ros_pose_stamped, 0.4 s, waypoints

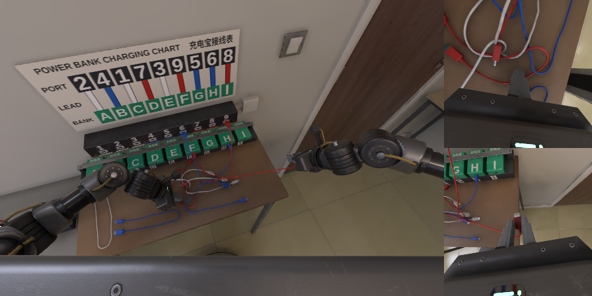R 497 -258 153, 50 27 -82, 47 -88 0, 16. L 394 168 17, 13 -39 -91, -95 -31 0, 0. Base. Head 0 56. Camera 121 0 772, 56 0 -83, 0 -100 0
right_pose: {position: {x: 0.4969, y: -0.2579, z: 0.1530}, orientation: {x: -0.926, y: -0.232, z: -0.288, w: 0.072}}
right_gripper: {position: 0.0157}
left_pose: {position: {x: 0.3937, y: 0.1676, z: 0.0173}, orientation: {x: 0.792, y: -0.574, z: 0.168, w: 0.122}}
left_gripper: {position: 0.0000}
base: {forward: 0.0000, left: 0.0000, turn_left: 0.000}
head: {pan: 0.001, tilt: 0.978}

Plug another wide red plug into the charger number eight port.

right_pose: {position: {x: 0.4972, y: -0.2588, z: 0.1523}, orientation: {x: -0.926, y: -0.233, z: -0.288, w: 0.072}}
right_gripper: {position: 0.0000}
left_pose: {position: {x: 0.3937, y: 0.1676, z: 0.0473}, orientation: {x: 0.792, y: -0.574, z: 0.168, w: 0.122}}
left_gripper: {position: 0.0170}
base: {forward: 0.0000, left: 0.0000, turn_left: -0.001}
head: {pan: 0.005, tilt: 0.977}
